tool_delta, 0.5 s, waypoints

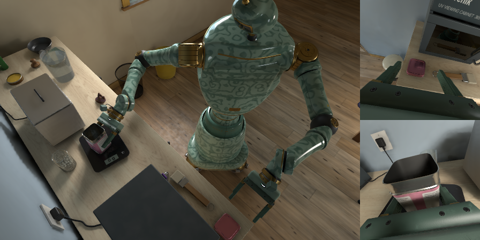R -372 865 513, -54 34 -77, -82 0 58, 73. L 216 804 209, -58 62 -53, -68 -2 73, 93. Camera 929, 0 81 59, 100 1 0

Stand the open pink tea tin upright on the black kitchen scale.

R493500502500500500537 L500500500
